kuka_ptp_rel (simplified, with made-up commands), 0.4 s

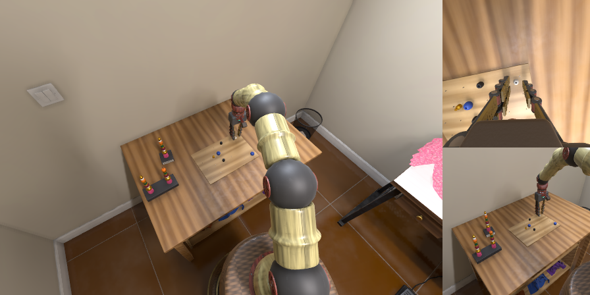R joints 4 54 24 53 0 49 -17, 783 -48 48, 0 0 -100, 23 -97 0, 30. Torso joints 256. Base. Camera 54 178 977, 57 -11 -81, -18 -98 0

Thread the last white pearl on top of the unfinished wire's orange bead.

PTP_REL {A1 -0.01, A2 0.50, A3 0.00, A4 -0.28, A5 0.00, A6 -0.21, A7 0.01}
